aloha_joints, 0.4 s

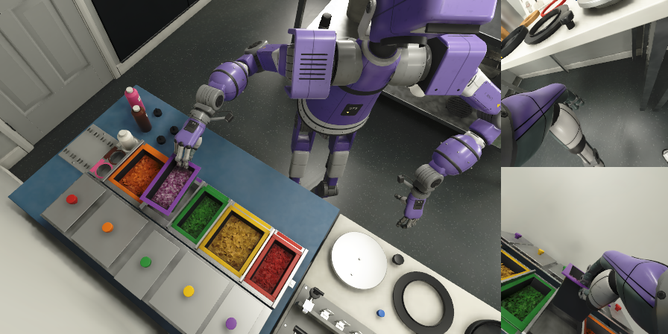R joints -40 15 64 130 60 -31 -7, 212 -541 1050, 52 -26 -81, 72 -38 58, 0, tips 17 46 120, 23 57 124, 6 56 124, -10 43 56. L joints 29 66 -73 109 15 -44 72, 273 279 750, -25 0 -97, -97 1 25, 96, tips 15 12 123, 21 -106 124, 4 -106 125, -13 -107 122. Torso joints 519. Base. Camera 649 -369 1894, -45 3 -89, 1 100 3
[0.514, 1.148, -1.270, 1.904, 0.256, -0.773, 1.258, 1.00, 0.015, 0.012, 0.123, 0.021, -0.106, 0.124, 0.004, -0.106, 0.125, -0.013, -0.107, 0.122, -0.695, 0.259, 1.117, 2.267, 1.054, -0.536, -0.124, 0.00, 0.017, 0.046, 0.120, 0.023, 0.057, 0.124, 0.006, 0.056, 0.124, -0.010, 0.043, 0.056, 0.519, 0.000, 0.000, 0.000]

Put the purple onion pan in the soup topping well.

[0.514, 1.148, -1.270, 1.902, 0.257, -0.772, 1.258, 1.00, 0.015, 0.012, 0.123, 0.021, -0.106, 0.124, 0.004, -0.106, 0.125, -0.013, -0.107, 0.122, -0.661, 0.226, 0.979, 2.134, 0.986, -0.386, -0.188, 0.00, 0.021, 0.085, 0.091, 0.018, 0.030, 0.108, 0.004, 0.028, 0.104, -0.010, 0.043, 0.056, 0.519, 0.000, 0.000, 0.000]
